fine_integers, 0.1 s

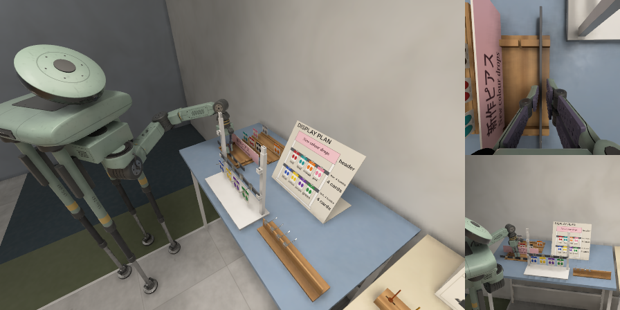R 562 403 61, 16 -13 -98, -65 -76 0, 14. Base. Camera 975 -492 747, -32 73 -60, 93 36 -7
56171,40288,6086,28684,-10554,2979,1404,0,0,0

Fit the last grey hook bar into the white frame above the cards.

56561,40616,3786,28697,-10562,3006,1405,-13,-17,0
